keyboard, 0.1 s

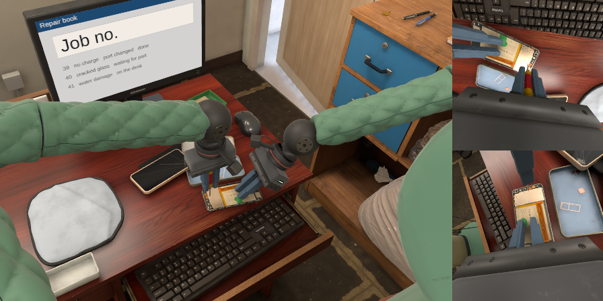R 71 803 649, -65 73 -21, -30 0 95, 13. L -10 765 638, 0 100 1, -89 1 -45, 13. Base. Camera 824, 3 71 70, 100 -4 0

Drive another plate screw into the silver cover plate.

L> q12 x13
